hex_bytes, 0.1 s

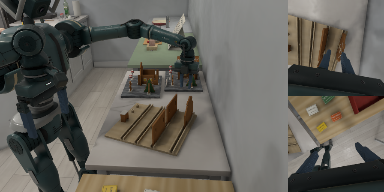R -257 337 538, 0 100 0, -38 0 -93, 110. L 187 516 1106, -1 100 0, 92 1 -40, 30. Base. Camera 722, -2 46 89, 100 4 0

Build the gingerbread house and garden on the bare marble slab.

8008008008008008000007BD84585C800800800BB0800800800
